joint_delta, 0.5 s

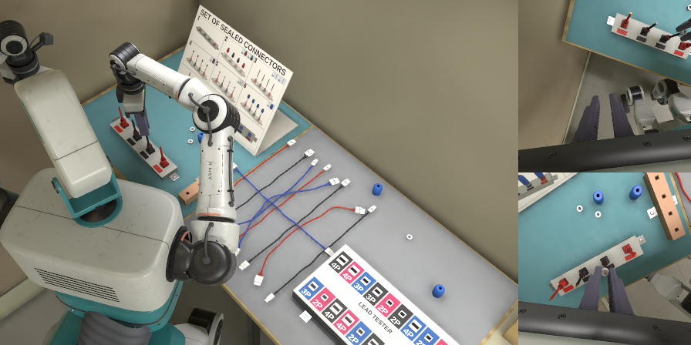R joints 114 -10 -104 62 -61 86 -43, 462 99 119, 1 0 -100, -94 -34 0, 14. L joints 113 64 -79 110 111 -115 46, 371 315 208, 0 0 -100, -10 -100 0, 20. Torso joints 247. Base. Camera -412 -464 1278, 57 15 -81, 26 -97 0

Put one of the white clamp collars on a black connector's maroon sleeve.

R461505475534472452519496 B500500500
